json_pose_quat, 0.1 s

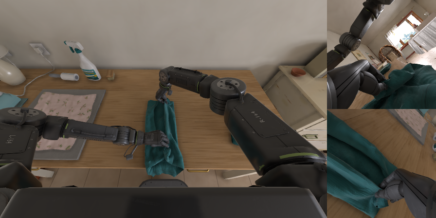R 580 -13 835, -3 -43 -90, 7 90 -44, 0, tips 14 34 106, 19 45 106, 3 42 106, -10 38 102, -23 40 92. L 310 -14 854, 0 -64 -77, 0 77 -64, 0, tips 12 -33 104, 18 -42 106, 3 -40 106, -10 -38 102, -24 -40 92. Base. Head 0 54. Camera 127 1 1402, 58 0 -81, 0 -100 0
{"right": {"position": [0.580, -0.013, 0.835], "rotation": [0.009, -0.037, -0.974, 0.223], "gripper": 0.000, "thumb": [0.014, 0.034, 0.106], "index": [0.019, 0.045, 0.106], "middle": [0.003, 0.042, 0.106], "ring": [-0.010, 0.038, 0.102], "little": [-0.023, 0.040, 0.092]}, "left": {"position": [0.310, -0.014, 0.854], "rotation": [0.000, 0.000, 0.940, -0.342], "gripper": 0.000, "thumb": [0.012, -0.033, 0.104], "index": [0.018, -0.042, 0.106], "middle": [0.003, -0.040, 0.106], "ring": [-0.010, -0.038, 0.102], "little": [-0.024, -0.040, 0.092]}, "base": [0.000, 0.000, 0.000], "head": [-0.002, 0.950]}

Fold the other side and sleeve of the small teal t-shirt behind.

{"right": {"position": [0.580, -0.010, 0.832], "thumb": [0.018, 0.074, 0.082], "index": [0.015, 0.022, 0.095], "middle": [0.004, 0.029, 0.099]}, "left": {"position": [0.310, -0.011, 0.850], "thumb": [0.018, -0.067, 0.083], "index": [0.015, -0.021, 0.094], "middle": [0.004, -0.028, 0.099], "little": [-0.023, -0.040, 0.092]}}
